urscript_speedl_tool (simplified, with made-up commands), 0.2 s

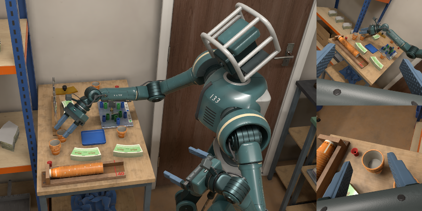R -339 1171 1363, -60 60 -53, -66 1 75, 60. L 132 892 919, -70 20 69, 66 -20 73, 110. Base. Camera 1287, 4 59 80, 100 -7 0

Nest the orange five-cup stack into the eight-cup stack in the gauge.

right: speedl(in_tool([-0.033, 0.004, 0.066, 0.00, 0.00, 0.00]), a=5)
right: rq_move(116)
left: speedl(in_tool([0.000, 0.000, 0.000, 0.00, 0.00, 0.00]), a=5)
left: rq_move(0)
set_base([0.000, 0.000, 0.00])
